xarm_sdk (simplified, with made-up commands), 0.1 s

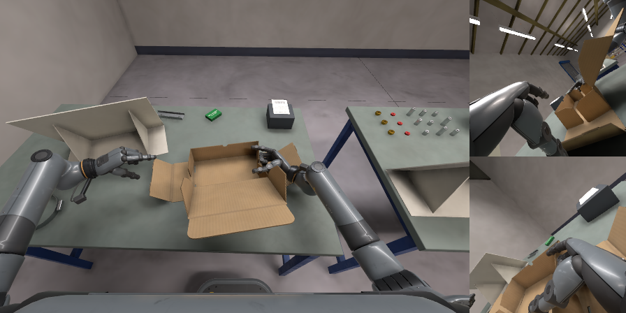R 561 -79 77, 1 100 -10, 100 -2 -6, 64, tips 18 -6 123, 29 103 124, 6 44 75, -13 40 66. L 503 319 120, 32 -64 -70, -31 63 -71, 71, tips 17 13 122, 29 -106 124, 6 -44 75, -13 -41 67. Base. Head 0 52. Camera 122 1 659, 62 0 -79, 0 -100 0
right.set_servo_cartesian([561.2, -79.0, 76.9, -150.5, -83.5, 59.6])
right.set_gripper_position(565)
right.move_thumb(18.2, -6.5, 122.9)
right.move_index(28.8, 103.2, 123.9)
right.move_middle(5.6, 44.4, 74.8)
right.move_ring(-13.1, 39.9, 66.4)
left.set_servo_cartesian([502.7, 319.2, 120.3, -134.6, 0.0, -153.6])
left.set_gripper_position(630)
left.move_thumb(16.9, 13.0, 121.9)
left.move_index(29.0, -105.6, 123.6)
left.move_middle(5.6, -43.7, 74.8)
left.move_ring(-13.1, -40.6, 66.7)
base.move(0.0, 0.0, 0.0)
head.move(-0.1, 52.1)

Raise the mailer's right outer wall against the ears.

right.set_servo_cartesian([558.4, -80.6, 64.5, -155.7, -84.8, 64.7])
right.set_gripper_position(534)
right.move_thumb(2.9, -6.0, 120.9)
right.move_index(27.8, 96.2, 125.9)
right.move_middle(5.6, 44.6, 74.9)
right.move_ring(-13.2, 39.9, 66.5)
left.set_servo_cartesian([504.8, 319.1, 118.9, -134.7, -0.3, -153.6])
left.set_gripper_position(626)
left.move_thumb(17.1, 12.5, 121.8)
left.move_index(29.2, -105.8, 123.9)
left.move_middle(5.6, -43.7, 75.0)
left.move_ring(-13.1, -40.6, 66.8)
